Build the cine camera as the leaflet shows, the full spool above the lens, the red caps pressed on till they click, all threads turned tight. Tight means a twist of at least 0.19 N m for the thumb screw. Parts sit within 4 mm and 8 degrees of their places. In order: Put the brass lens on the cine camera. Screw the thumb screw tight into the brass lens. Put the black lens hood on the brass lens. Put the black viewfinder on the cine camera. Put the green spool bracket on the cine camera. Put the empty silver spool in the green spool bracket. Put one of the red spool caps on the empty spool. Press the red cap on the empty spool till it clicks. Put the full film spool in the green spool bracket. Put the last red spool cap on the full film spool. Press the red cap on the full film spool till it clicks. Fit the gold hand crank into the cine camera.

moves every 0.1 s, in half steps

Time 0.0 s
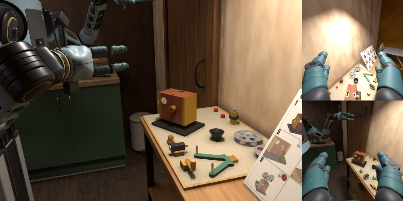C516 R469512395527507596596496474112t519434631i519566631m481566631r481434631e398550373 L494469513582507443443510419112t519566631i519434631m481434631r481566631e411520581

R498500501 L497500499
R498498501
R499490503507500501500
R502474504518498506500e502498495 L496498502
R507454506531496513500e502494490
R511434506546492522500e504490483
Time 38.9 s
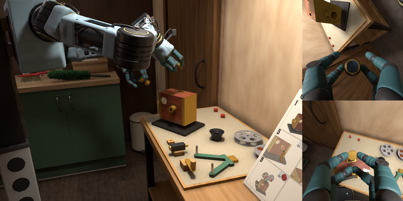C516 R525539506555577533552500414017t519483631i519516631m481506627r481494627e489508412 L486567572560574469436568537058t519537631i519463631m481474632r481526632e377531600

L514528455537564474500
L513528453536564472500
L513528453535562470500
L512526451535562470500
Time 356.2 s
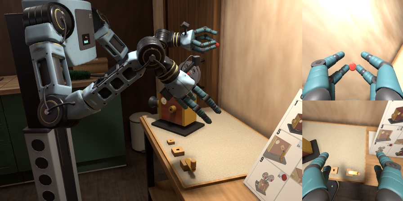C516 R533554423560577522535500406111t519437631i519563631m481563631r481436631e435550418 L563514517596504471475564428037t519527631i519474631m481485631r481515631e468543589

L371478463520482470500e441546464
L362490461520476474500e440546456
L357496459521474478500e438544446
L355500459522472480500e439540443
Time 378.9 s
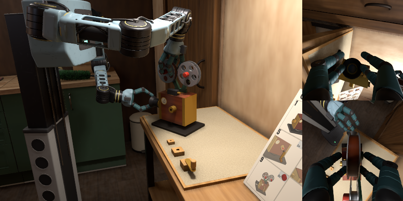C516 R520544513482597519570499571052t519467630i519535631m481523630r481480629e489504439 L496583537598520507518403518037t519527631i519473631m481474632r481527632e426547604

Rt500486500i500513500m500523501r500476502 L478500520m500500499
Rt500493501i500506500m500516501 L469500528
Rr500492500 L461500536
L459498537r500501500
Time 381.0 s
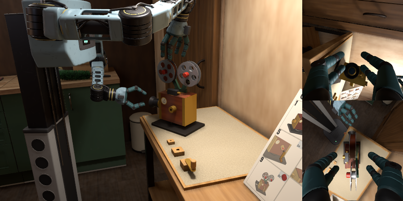C516 R523526509482597519570499571071t519457631i519543631m481543631r481458631e490495439 L488583546598520507518403518037t519527631i519473631m481474631r481527631e423541611

R493498490501494497500t500511500i500488500m500488500r500512500
R490498476501488497500e497494477
R482498458500476494500t500511500i500488500m500488500r500512500e492486456
R476496438497466493500t500512500i500488500m500488500r500512500e490478446
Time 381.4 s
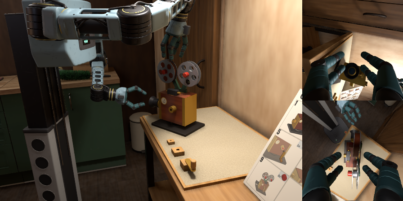C516 R522526506483597518566497575051t519467631i519533631m481533631r481468631e489494436 L488583546598520507518403518037t519527631i519473631m481474631r481527631e423541611

R470496424498456490500t500505499i500494499m500494499r500506499e484476431
R465496413498450490500t500514496i500479494m500479494r500521494e478472422
R463496407497446488500t500504499i500495499m500495499r500505499
R461496403495444489500t500513497i500482495m500481495r500518495
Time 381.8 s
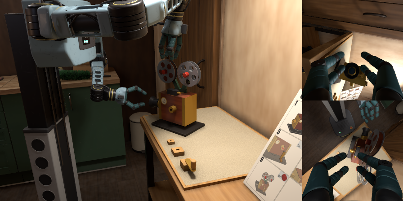C516 R517525492486598513541494591024t519479629i519519629m481518629r481482628e486491424 L488583546598520507518403518037t519527631i519473631m481474631r481527631e423541611

R461496403495444489500t500497502i500506503m500506503r500494503e462480421 Le501500502
R461496403495444489500e455480419
R462496405495444489500e453482424
R462496405495442489500i500505501m500506501e447490425
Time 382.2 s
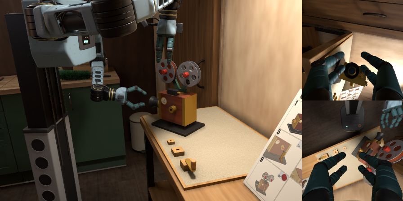C516 R511525476490599507511495599031t519476631i519523631m481522631r481478631e479488411 L488583546598520507518403518037t519527631i519473631m481474631r481527631e423541611

R465500406495442489500e444498428
R470506408495444489500
R480516413495444489500r500499500
R491528417495444489500
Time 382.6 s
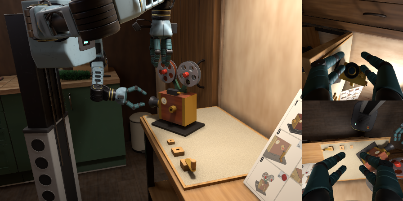C516 R507526462495600502480497598032t519476631i519524631m481524631r481476631e470488399 L487583546598520507518403518037t519527631i519473631m481474631r481527631e423542611

R504542422492444492500
R513550429490446496500
R520554435486448502500
R523554440481448506500
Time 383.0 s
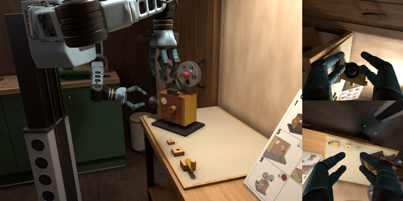C516 R510534450497600496451502587032t519476631i519524631m481524631r481476631e464491394 L487583545598520507518403518037t519527631i519473631m481474631r481527631e423542611

R524554444477448508500
R522554445474450511500 L498500501
R523554447474450511500
R522554445472450512500
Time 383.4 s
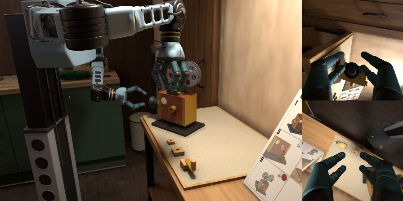C516 R514543441494598482429508570032t519476631i519524631m481524631r481476631e465494395 L488583546598520507518403518037t519527631i519473631m481474631r481527631e423542611

R522554445472450512500
R522554445472450512500
R522554445474450511500e508506508
R522554445474450511500e508506508
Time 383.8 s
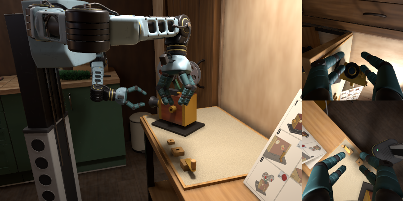C516 R518552431494594467412511546032t519476631i519524631m481524631r481476631e466496396 L488583546598520507518403518037t519527631i519473631m481474631r481527631e423542611

R522554445474450511500e508506508
R522554445474450511500e508508508
R522554445474450511500
R523554447474448511500
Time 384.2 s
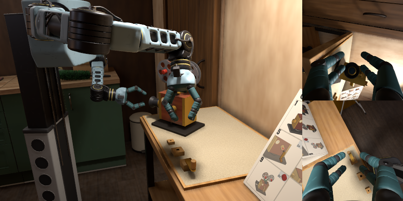C516 R522561422499588453402509519032t519476631i519524631m481524631r481476631e467497397 L488583545598520507518403518037t519527631i519473631m481474631r481527631e423541611

R522554445473448509500
R522554445473450509500
R520556450475454508500
R516558456478458509500
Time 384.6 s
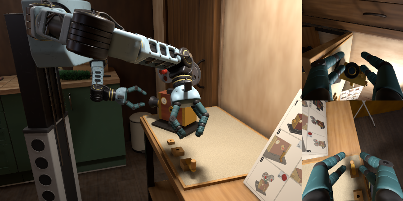C516 R525568414507582443400505494032t519476631i519524631m481524631r481476631e467499397 L487583545598520507518403518037t519527631i519473631m481474631r481527631e423541611

R512558467483468507500
R508556477489478505500
R504548490
R500536496497494499500
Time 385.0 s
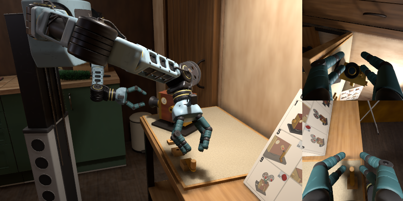C516 R527577409513578438402500479032t519476631i519524631m481524631r481476631e467502398 L488583545598520507518403518037t519527631i519473631m481474631r481527631e423541611

R500522500
hold
hold
hold
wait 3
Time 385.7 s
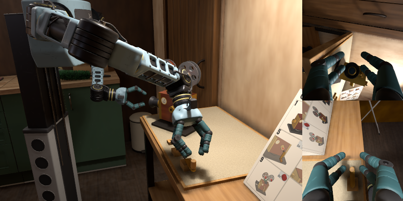C516 R527580409514577438402500478032t519476631i519524631m481524631r481476631e468503399 L487583545598520507518403518037t519527631i519473631m481474631r481527631e423541611

hold
hold
hold
hold
R497498503
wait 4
R498504501
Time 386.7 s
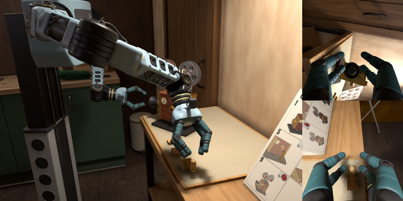C516 R527580410514577438402500478032t519476631i519524631m481524631r481476631e468503399 L487583545598520507518403518037t519527631i519473631m481474631r481527631e423541611

R499510503
R500518504501498502500
R500526506
R500528506
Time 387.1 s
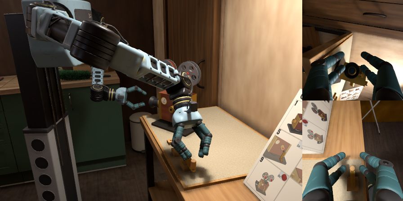C516 R528583410514578439403500477032t519476631i519524631m481524631r481476631e468504400 L487583545598520507518403518037t519527631i519473631m481474631r481527631e423541611

R500528504
R499526503
R498522501
R498516501
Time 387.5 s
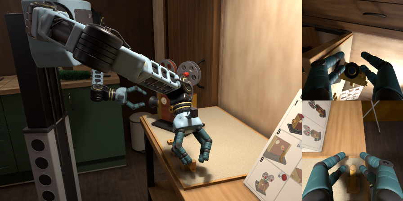C516 R528588410514578439403500477032t519476631i519524631m481524631r481476631e469506401 L488583545598520507518403518037t519527631i519473631m481474631r481527631e423541611

R496512502
hold
hold
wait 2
Rm500493501r500507501
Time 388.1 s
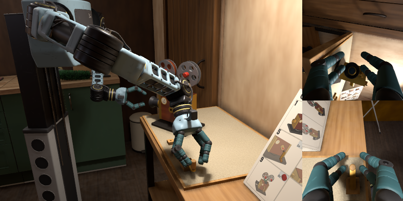C516 R528589411514578439403500477032t519476631i519524631m481524631r481476631e469507402 L487583545598520507518403518037t519527631i519473631m481474631r481527631e423541611

Rm500488498r500512498
Rm500487498r500513498
Rm500487497r500513497
Rm500488497r500512497
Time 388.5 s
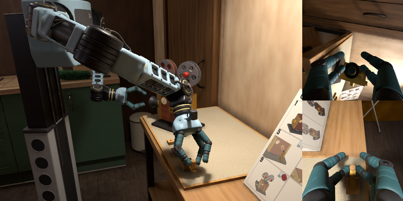C516 R528589411514578439403500477032t519476631i519524631m481514630r481486630e469507402 L488583545598520507518403518037t519527631i519473631m481474631r481527631e423541611

Rm500487496r500513496
Rr500513495
Rr500513495
hold
hold
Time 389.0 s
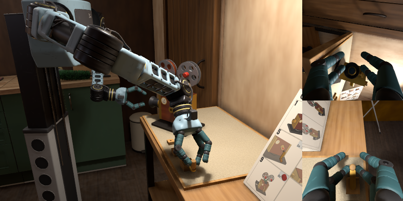C516 R528589411514578439403500477032t519476631i519524631m481513631r481487631e469507402 L487583546598520507518403518037t519527631i519473631m481474631r481527631e423541611

R498490496
R498480496
R498462496
R496448502502500499500
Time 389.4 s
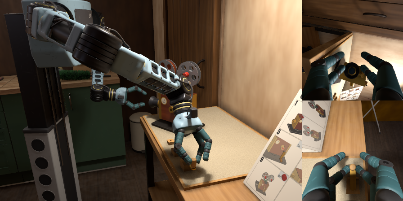C516 R528587410514578439403500477032t519476631i519524631m481513631r481487631e469506401 L488583546598520507518403518037t519527631i519473631m481474631r481527631e423541611

R493444514507504497500
R489450524517508493500
R482470540527514491500
R476488551537520489500e481486480
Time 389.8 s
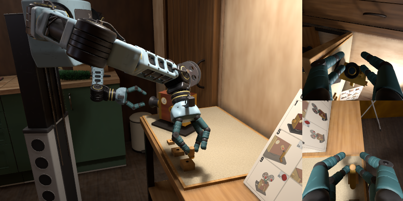C516 R527579412514581443402503480032t519476631i519524631m481513631r481487631e466503398 L488583545598520507518403518037t519527631i519473631m481474631r481527631e423541611

R474502561543522488500e480496483
R471510564547524487500e477500482
R470514567547524487500
R470516567548524486500
